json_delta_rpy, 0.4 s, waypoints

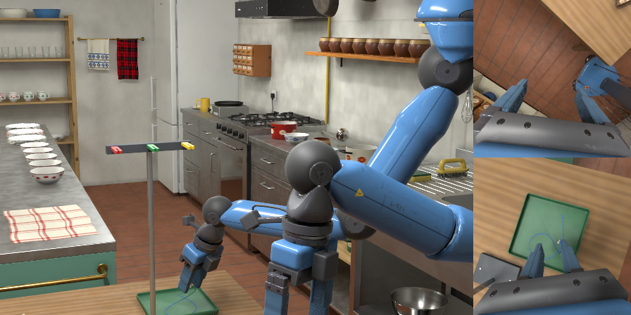R 395 -696 919, 10 -41 -90, -98 -22 -1, 34. L 628 -39 1131, 6 -4 -100, -98 -21 -5, 94. Camera 1202 598 1535, -58 -79 -19, -81 59 0

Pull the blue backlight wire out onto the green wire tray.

{"right": {"position": {"x": -6.3, "y": 31.2, "z": 63.8}, "rotation": {"roll": -7.8, "pitch": -1.7, "yaw": 0.2}, "grip": 0.70}, "left": {"position": {"x": -0.1, "y": 0.2, "z": 0.1}}}
